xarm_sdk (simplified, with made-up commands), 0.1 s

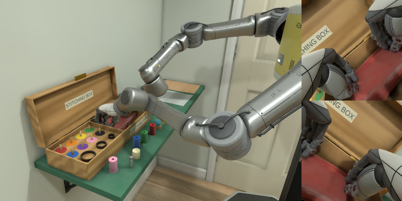R 771 -32 27, 32 -7 -94, 92 -21 33, 5, tips 17 40 135, 25 61 136, 6 61 136, -11 62 132. L 793 99 25, 22 -10 -97, -88 41 -24, 3, tips 17 -43 133, 24 -61 135, 6 -62 135, -11 -63 132. Base. Camera 490 875 498, 14 -91 -39, -99 -17 3
right.set_servo_cartesian([770.6, -32.4, 26.7, 160.9, 0.1, 77.3])
right.set_gripper_position(39)
right.move_thumb(16.8, 40.0, 134.7)
right.move_index(24.5, 61.1, 135.5)
right.move_middle(6.5, 60.9, 135.7)
right.move_ring(-11.2, 62.1, 131.5)
left.set_servo_cartesian([793.2, 99.0, 24.8, -166.3, 0.1, -114.7])
left.set_gripper_position(21)
left.move_thumb(17.4, -42.9, 133.1)
left.move_index(24.4, -61.1, 134.6)
left.move_middle(6.4, -62.4, 134.9)
left.move_ring(-11.0, -62.7, 131.5)
base.move(0.0, 0.0, 0.0)

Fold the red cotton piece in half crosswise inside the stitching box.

right.set_servo_cartesian([771.1, -32.7, 24.6, 160.8, 0.1, 77.3])
right.set_gripper_position(52)
right.move_thumb(17.0, 38.2, 135.0)
right.move_index(24.6, 61.3, 135.6)
right.move_middle(6.6, 60.8, 135.8)
right.move_ring(-11.3, 62.9, 131.5)
left.set_servo_cartesian([793.4, 99.2, 24.8, -166.3, 0.1, -114.7])
left.set_gripper_position(39)
left.move_thumb(16.4, -38.9, 135.1)
left.move_index(24.4, -62.1, 135.6)
left.move_middle(6.4, -61.8, 135.0)
left.move_ring(-12.0, -62.7, 131.5)
